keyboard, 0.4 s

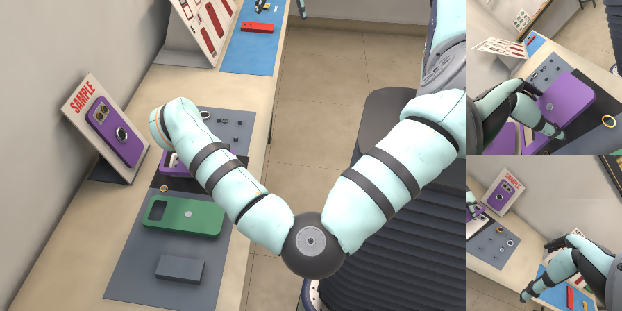R 103 389 848, 0 100 0, -94 0 35, 81, tips 13 -10 103, 18 89 104, 3 89 105. L -74 604 611, 1 100 0, -5 0 -100, 50, tips 13 3 105, 12 -83 106, 5 -38 53. Camera 660, 0 70 72, 100 0 0

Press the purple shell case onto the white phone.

L> d5 f7 w30 q1 x15
